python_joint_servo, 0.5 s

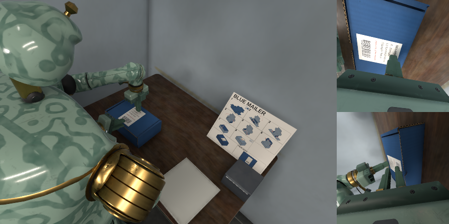R joints 33 -6 -84 100 4 -133 36, 399 76 840, 90 -13 -42, -42 6 -91, 13. L joints 64 17 -58 83 99 -124 -6, 531 79 822, -2 -8 -100, 98 -20 0, 0. Torso joints 273. Base. Camera -45 -363 1532, 64 31 -71, 50 -86 8
right.servo_j([0.571, -0.107, -1.466, 1.747, 0.064, -2.319, 0.636])
right.gripper.move(0.013)
left.servo_j([1.123, 0.288, -1.008, 1.448, 1.734, -2.162, -0.101])
left.gripper.move(0.000)
torso.move(0.273)
base.move(0.000, 0.000, 0.000)

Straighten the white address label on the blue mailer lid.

right.servo_j([0.568, -0.106, -1.460, 1.750, 0.070, -2.320, 0.631])
left.servo_j([1.124, 0.288, -1.010, 1.449, 1.740, -2.165, -0.096])
